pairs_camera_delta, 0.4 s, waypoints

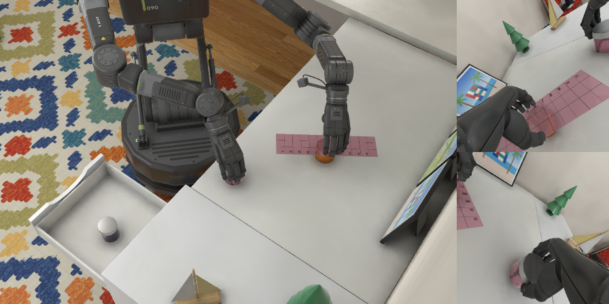R 14 47 1631, 2 62 79, 47 69 -55, 53, tips 15 12 125, 21 81 126, 4 80 125, -12 73 122, -27 75 109. L 298 -29 1665, 1 60 80, 4 -80 60, 58, tips 15 -11 125, 21 -82 125, 4 -85 126, -12 -81 122, -28 -83 109. Camera 2121, -1 -58 -81

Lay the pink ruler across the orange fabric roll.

R: position x=+1 y=+2 z=+3 rotation rx=+0.2 ry=-0.1 rz=+0.0 grip=+10 thumb thumb_x=+0 thumb_y=-7 thumb_z=+0 index index_x=+0 index_y=+6 index_z=+0 middle middle_x=+0 middle_y=+7 middle_z=+0 ring ring_x=+0 ring_y=+9 ring_z=+0 little little_x=+0 little_y=+9 little_z=+0 | L: position x=+0 y=+0 z=+0 grip=+17 thumb thumb_x=+0 thumb_y=+11 thumb_z=+0 index index_x=+0 index_y=-8 index_z=+0 middle middle_x=+0 middle_y=-5 middle_z=+0 ring ring_x=+0 ring_y=-9 ring_z=+0 little little_x=+0 little_y=-9 little_z=-1
